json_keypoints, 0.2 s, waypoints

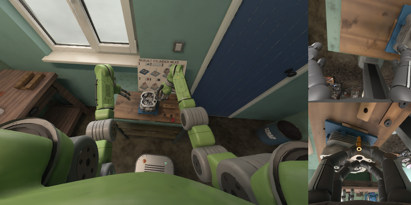R 552 1 151, -19 35 -92, -92 -39 4, 5, tips 18 -11 146, 18 10 146, -18 8 145, -18 -7 145. L 508 308 181, 3 1 -100, 16 -99 -1, 126, tips 19 83 142, 18 -82 141, -18 -82 142, -18 82 142. Base. Head 5 58. Camera 103 7 810, 53 5 -85, 9 -100 0
{"right": {"points": [574.2, -40.3, 261.4, 563.4, 6.0, 150.5, 540.3, -3.7, 151.5], "thumb": [18.4, -11.0, 146.3], "index": [18.4, 10.1, 146.2], "middle": [-18.4, 7.5, 145.0], "ring": [-18.4, -7.3, 145.0]}, "left": {"points": [504.0, 306.7, 301.4, 519.3, 236.1, 180.9, 496.5, 380.4, 182.0], "thumb": [18.7, 82.5, 141.7], "index": [18.4, -82.4, 141.5], "middle": [-18.4, -82.3, 141.8], "ring": [-18.4, 82.2, 141.7]}, "base": [0.0, 0.0, 0.000], "head": [0.089, 1.012]}

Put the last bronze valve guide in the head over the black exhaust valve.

{"right": {"points": [559.4, -5.1, 286.9, 548.8, 41.7, 176.4, 530.1, 34.4, 177.0], "thumb": [18.4, -7.6, 145.3], "index": [18.4, 5.4, 144.4], "middle": [-18.4, 5.5, 145.0], "ring": [-18.4, -5.4, 144.5]}, "left": {"points": [504.2, 306.7, 301.3, 519.5, 236.1, 180.7, 496.7, 380.4, 181.9], "thumb": [18.3, 81.6, 142.3], "index": [18.4, -82.4, 141.9], "middle": [-18.4, -82.8, 141.0], "ring": [-18.4, 82.5, 141.7]}, "base": [0.0, 0.1, 0.000], "head": [0.090, 1.012]}
